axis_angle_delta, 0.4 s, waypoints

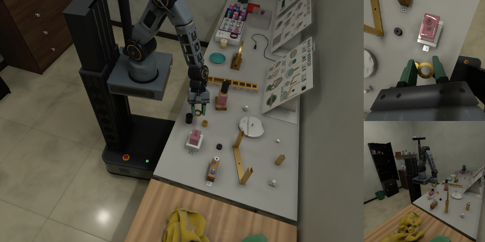R 374 -196 907, 15 -49 -86, -96 -28 -1, 37. Base. Camera 366 -922 1777, -6 60 -80, 99 16 5

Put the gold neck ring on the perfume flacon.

position: -0.1 -6.8 1.1; rotation: -0.04 0.00 -1.00 6.8; gripper: 3.1
base: 0.0 0.0 0.0
